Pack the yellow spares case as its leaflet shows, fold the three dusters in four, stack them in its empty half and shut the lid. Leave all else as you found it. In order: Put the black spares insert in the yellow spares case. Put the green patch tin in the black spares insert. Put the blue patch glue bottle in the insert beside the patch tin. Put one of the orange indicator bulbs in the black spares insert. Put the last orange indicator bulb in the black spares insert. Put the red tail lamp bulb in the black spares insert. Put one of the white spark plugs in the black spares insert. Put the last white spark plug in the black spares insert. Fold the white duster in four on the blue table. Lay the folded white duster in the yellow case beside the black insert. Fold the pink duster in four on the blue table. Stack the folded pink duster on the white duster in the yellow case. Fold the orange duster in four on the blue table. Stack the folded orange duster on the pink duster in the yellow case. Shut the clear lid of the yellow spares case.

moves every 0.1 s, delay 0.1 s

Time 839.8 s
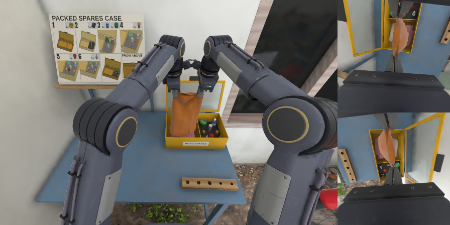C542 R531587382492596527501473596003e555540291 L505587382508596527499527404002e467546296 E500541

R496483491 L496483492
R497483491 L497483491
R495484492 L496484490
R487490494500498500500 L488490491500498500500
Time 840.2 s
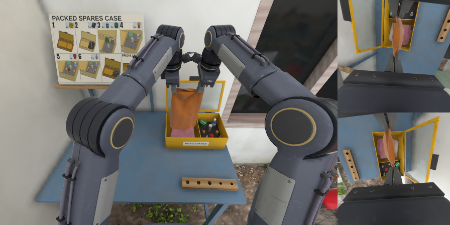C542 R530580379492596527501473596003e555539289 L503580379508596527499527404002e466544294 E500541

R479496495500496499500 L479496492500496500500
R476500496501495499500 L476499492500495500500
R477499497501495500500 L478499491501495500500
R487499497 L487499494501497500500
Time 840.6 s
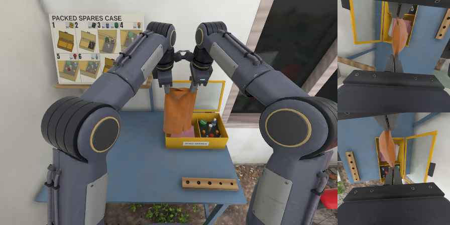C542 R521579378491596527494473596003e552539289 L494579375507596528506528404002e460539288 E500541

R495499498 L495500497
hold
L500499499
hold
